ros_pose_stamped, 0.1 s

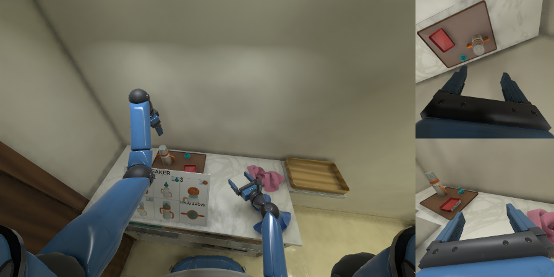R 507 -168 128, 85 43 -29, 45 -89 0, 94. L 696 286 324, 23 2 -97, 60 78 16, 76. Base. Camera 110 0 858, 69 0 -72, 0 -100 0
right_pose: {position: {x: 0.5074, y: -0.1677, z: 0.1281}, orientation: {x: -0.782, y: -0.187, z: -0.578, w: 0.137}}
right_gripper: {position: 0.0940}
left_pose: {position: {x: 0.6959, y: 0.2858, z: 0.3241}, orientation: {x: 0.326, y: 0.938, z: 0.050, w: 0.106}}
left_gripper: {position: 0.0760}
base: {forward: 0.0000, left: 0.0000, turn_left: 0.000}

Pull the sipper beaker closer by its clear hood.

right_pose: {position: {x: 0.5078, y: -0.1676, z: 0.1280}, orientation: {x: -0.783, y: -0.187, z: -0.578, w: 0.137}}
left_pose: {position: {x: 0.6965, y: 0.2858, z: 0.3107}, orientation: {x: 0.327, y: 0.939, z: 0.045, w: 0.093}}
base: {forward: 0.0001, left: 0.0000, turn_left: 0.000}
